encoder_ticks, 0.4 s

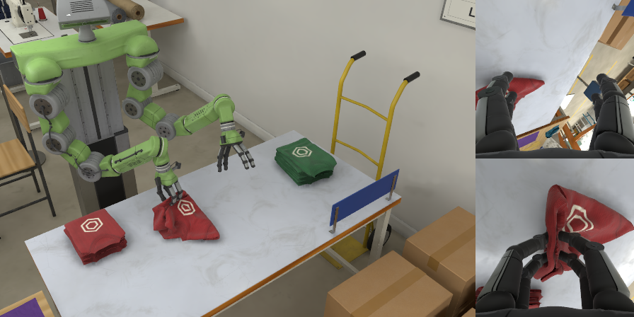R joints -46 -1 31 90 120 143 148, 394 106 97, 15 7 -99, 93 33 17, 4, tips 19 -9 146, 18 12 147, -18 10 146, -18 -11 146. L joints 31 -22 72 78 156 130 -52, 511 346 230, 51 -14 -85, 84 30 45, 126, tips 19 74 147, 18 -74 146, -18 -74 146, -18 74 147. Torso joints 736. Base. Camera 1750 -541 1322, -67 48 -57, 59 81 -1
1524,2037,2396,3074,3413,3677,3735,4,19,-9,146,18,12,147,-18,10,146,-18,-11,146,2403,1798,2870,2931,3826,3527,1452,126,19,74,147,18,-74,146,-18,-74,146,-18,74,147,736,0,0,2048

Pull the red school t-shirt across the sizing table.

1476,2038,2337,3094,3457,3610,3833,0,18,22,126,18,-33,115,-18,-33,115,-18,31,116,2403,1798,2870,2931,3826,3527,1452,126,19,73,147,18,-74,146,-18,-74,146,-18,74,146,736,0,0,2048
